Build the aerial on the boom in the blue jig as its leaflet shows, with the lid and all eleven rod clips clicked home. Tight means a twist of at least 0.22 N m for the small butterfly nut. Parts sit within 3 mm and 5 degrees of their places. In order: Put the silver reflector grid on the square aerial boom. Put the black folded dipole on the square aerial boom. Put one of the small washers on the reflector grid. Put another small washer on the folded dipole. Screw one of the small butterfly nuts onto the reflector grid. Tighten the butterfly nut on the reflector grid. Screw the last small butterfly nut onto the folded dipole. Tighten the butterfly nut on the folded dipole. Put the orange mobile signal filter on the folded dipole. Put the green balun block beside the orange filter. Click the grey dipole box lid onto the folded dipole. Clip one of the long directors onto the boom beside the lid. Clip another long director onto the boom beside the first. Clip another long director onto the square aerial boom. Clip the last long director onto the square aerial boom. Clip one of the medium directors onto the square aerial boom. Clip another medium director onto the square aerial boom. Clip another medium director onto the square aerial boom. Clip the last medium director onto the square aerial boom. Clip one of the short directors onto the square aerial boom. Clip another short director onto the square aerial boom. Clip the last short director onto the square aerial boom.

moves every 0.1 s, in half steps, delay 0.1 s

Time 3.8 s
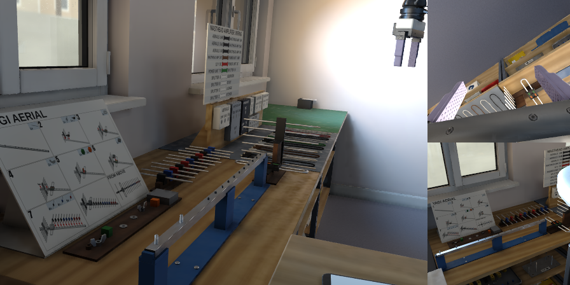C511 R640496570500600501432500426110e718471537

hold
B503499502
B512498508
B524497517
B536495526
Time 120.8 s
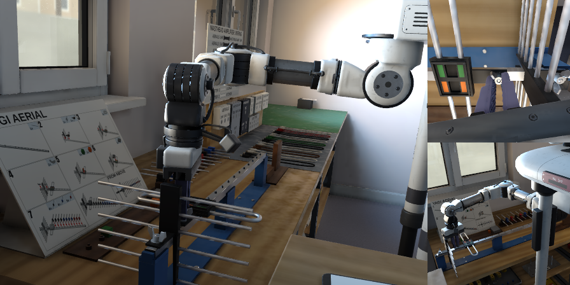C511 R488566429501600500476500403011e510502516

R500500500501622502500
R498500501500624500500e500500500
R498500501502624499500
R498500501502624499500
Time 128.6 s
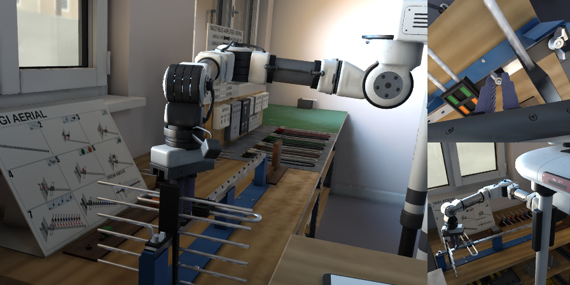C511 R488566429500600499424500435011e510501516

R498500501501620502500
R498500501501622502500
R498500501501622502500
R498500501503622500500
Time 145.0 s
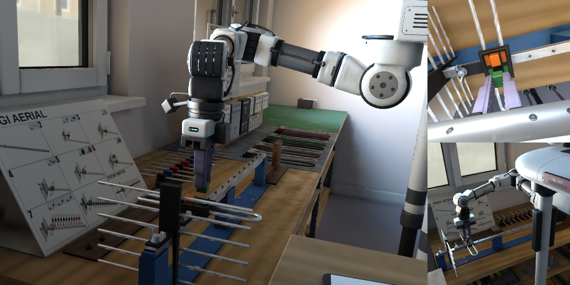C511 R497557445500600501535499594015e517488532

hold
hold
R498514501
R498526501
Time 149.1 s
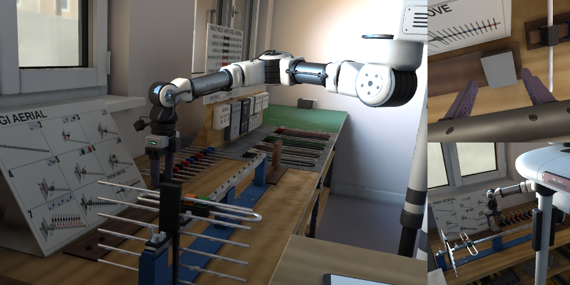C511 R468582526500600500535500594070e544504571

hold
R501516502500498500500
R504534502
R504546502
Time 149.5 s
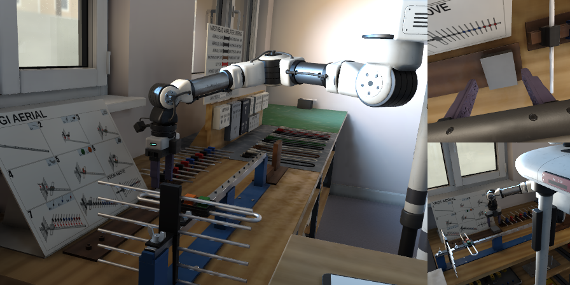C511 R468584526500600500534500594070e544505571

R501546502
R500538500
R501528502
R500514500
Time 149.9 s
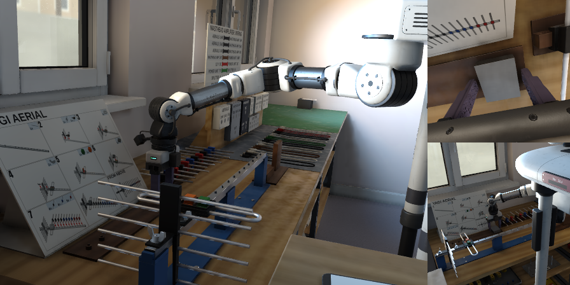C511 R469592526500600500534500594070e543509570

R500504500
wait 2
R500500500500500500460
R500500500500500500460
R500500500500500500460
hold
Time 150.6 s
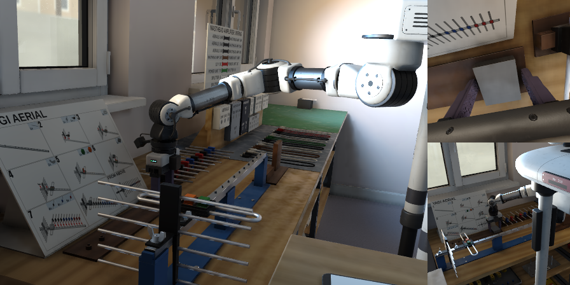C511 R469593526500600500534500594070e543510570

R500500500500500500460
R500500500500500500460
R500500500500500500490
R500500500500500500490
R500500500500500500490
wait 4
R500494500
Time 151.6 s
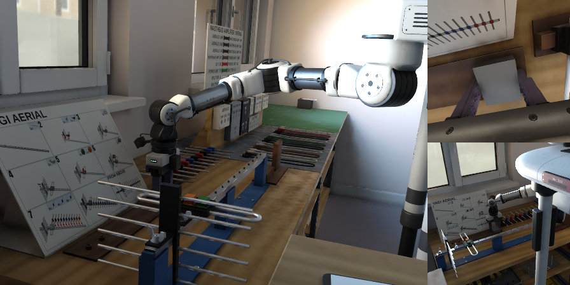C511 R469593526500600500534500594056e543510570

R500486497
R504466489
R508448474
R516434445
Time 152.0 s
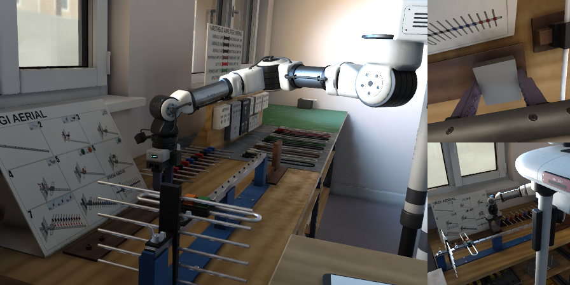C511 R469589525500600500534500594056e543508570

R524428416e486470488
R532428397e476466478
R534434390e472464474
R535440385e461470462
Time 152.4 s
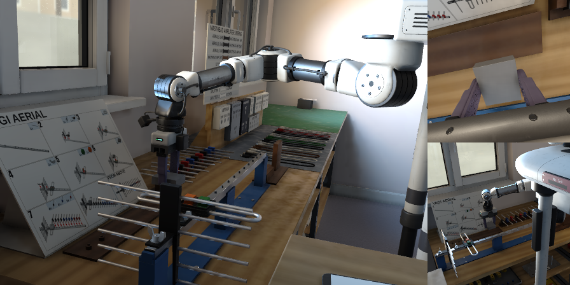C511 R475574507500600500534500594056e541501568

R537446381e459472456
R536452379e453470445
R537456378e451474439
R536458376e449478433
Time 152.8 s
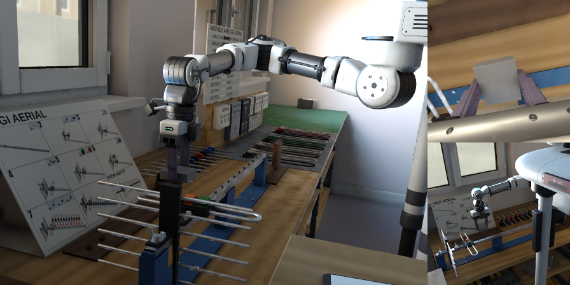C511 R482563482500600500534500594056e532495559

R538464375e450482428
R536474379e451486419
R533484389e456490420
R527500414e467502437
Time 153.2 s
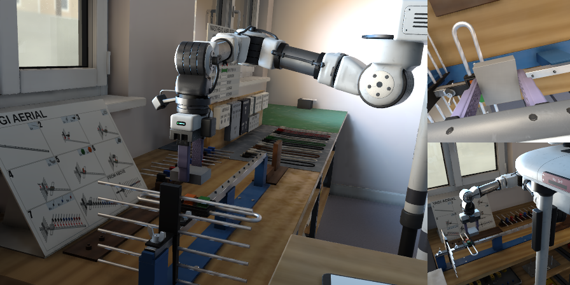C511 R490556457500600500534500594056e522490543

R517514444
R509514473
R503506490
hold
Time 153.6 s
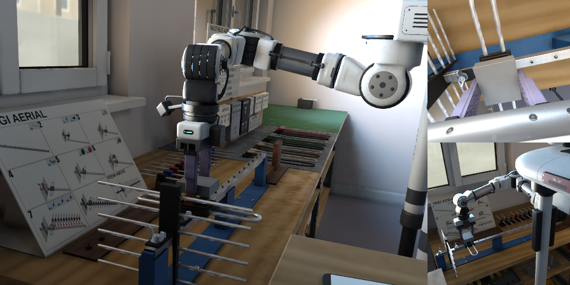C511 R494558446500600500534500594056e517491533

hold
R498514501
R498528501
R500530500
R500522500
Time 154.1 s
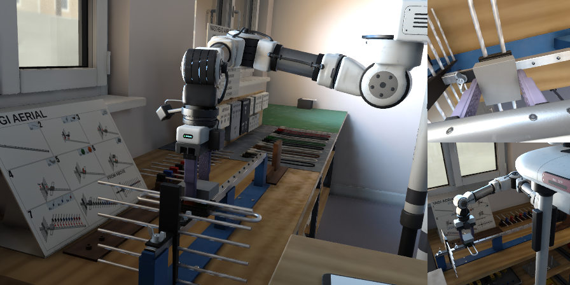C511 R494561446500600500534500594056e516492533

R500518500
R500518500
R500518500
R500520500
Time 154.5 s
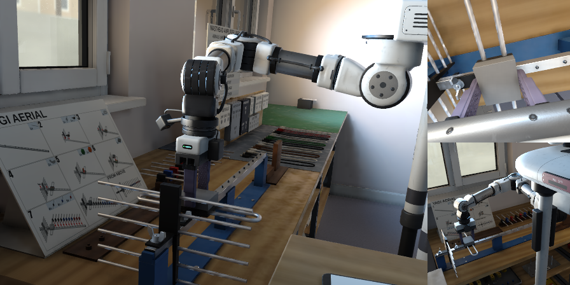C511 R493565446500600500534500594056e516494533

hold
R500520500
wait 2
R500512500
R500506500500500500512
hold
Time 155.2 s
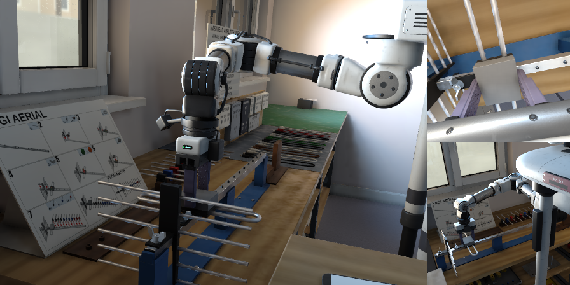C511 R493565446500600500534500594056e516494533

hold
hold
hold
R500498500
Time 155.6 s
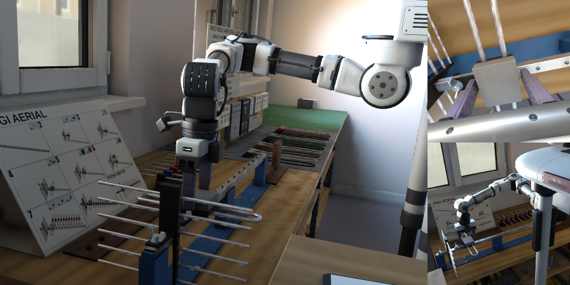C511 R494566446500600500534500594068e516495533

hold
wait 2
R500478500
R500456503
R497448512
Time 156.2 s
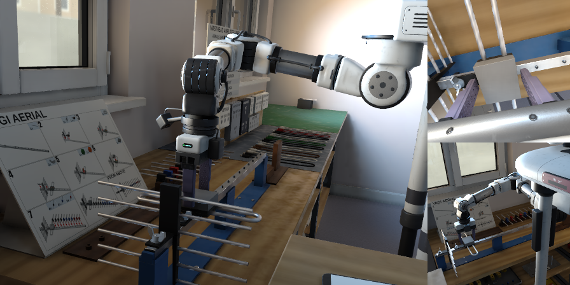C511 R493562446500600500534500594068e516494533

R492454529500500500460
R482464562
R475474592
R469486614
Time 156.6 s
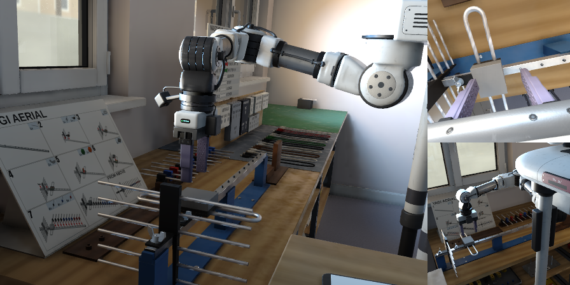C511 R491554455500600500534500594068e520489538

R467498618
R467508621
R467514621
R467516621e552520561
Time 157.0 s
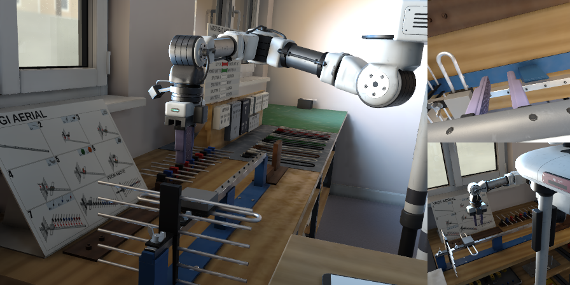C511 R484553480500600500534500594028e530489555

R467520621
R467524621
R467526618
R469530617
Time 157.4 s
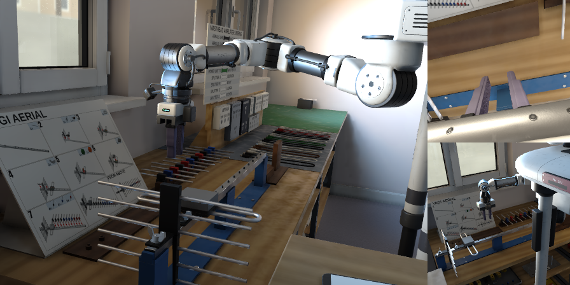C511 R477558506500600500534500594028e541493567

R467532618
R467536618
R469540614
R470546609
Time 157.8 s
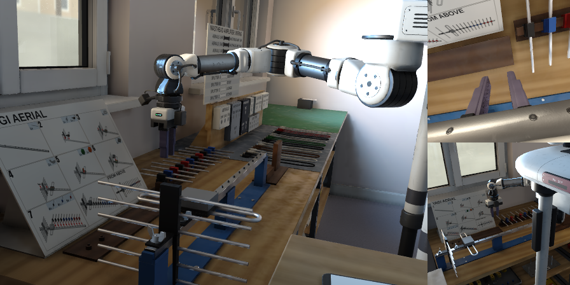C511 R470565530500600500534500594028e548497573

R473548599
R480548573
R487542545
R495526519
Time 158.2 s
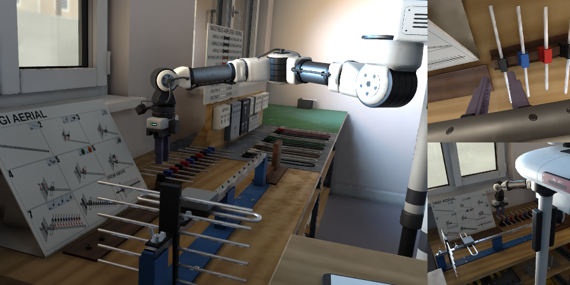C511 R465575549500600500534500594028e550503575

hold
R500500500
hold
R500504500
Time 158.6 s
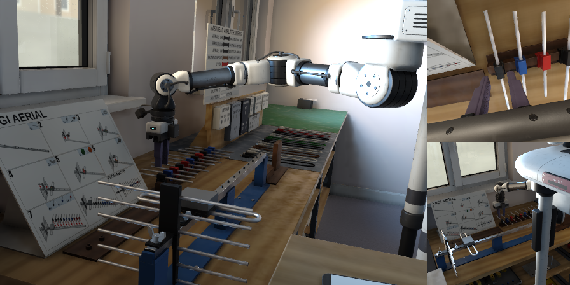C511 R465577550500600500534500594028e550505575

R501522502
R504540502500502500500
R503544500
R500536500
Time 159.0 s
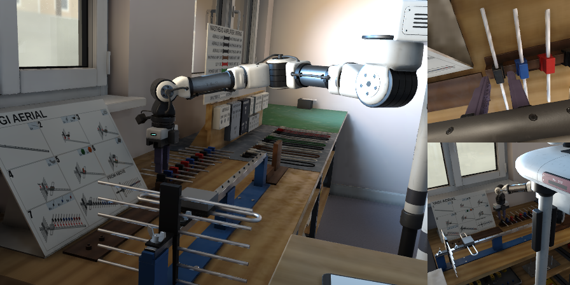C511 R465582550500600500534500594028e550507575

R500522500
hold
hold
hold
R500498500500500500472
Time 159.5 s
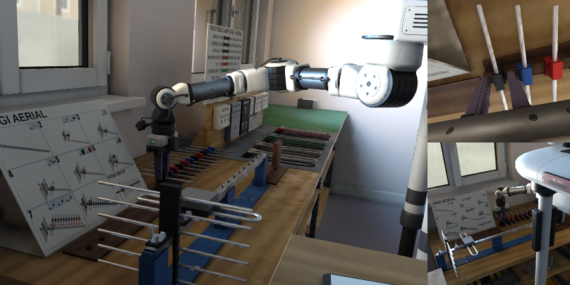C511 R465586550500600500535500594028e550510575

hold
R500500500
hold
hold
hold
